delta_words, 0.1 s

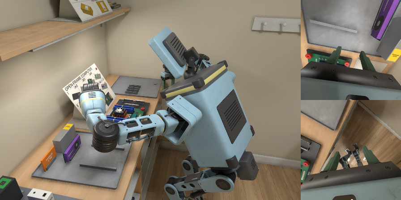R 142 673 1378, 0 100 0, 84 0 55, 70. L -280 674 905, 0 100 0, -99 0 17, 58. Base. Camera 786, 1 50 87, 100 -2 0

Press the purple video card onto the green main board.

R right 0 L right 0 tipaway 0 B500500501
